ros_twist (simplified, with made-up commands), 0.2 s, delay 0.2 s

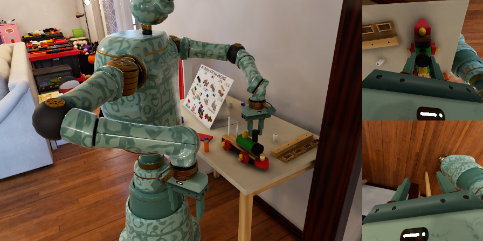R 320 -467 181, 0 0 -100, -96 26 0, 68. L 468 70 147, 0 0 -100, -87 -49 0, 34. Base. Camera 500 -999 711, -29 86 -43, 96 29 -6

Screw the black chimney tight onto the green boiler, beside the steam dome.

right_twist: {linear: {x: 0.000, y: 0.000, z: 0.000}, angular: {x: 0.00, y: 0.00, z: 0.00}}
right_gripper: {position: 0.068}
left_twist: {linear: {x: 0.003, y: 0.000, z: -0.001}, angular: {x: 0.01, y: 0.00, z: -2.12}}
left_gripper: {position: 0.024}
cmd_vel: {linear: {x: 0.000, y: 0.000}, angular: {z: 0.00}}
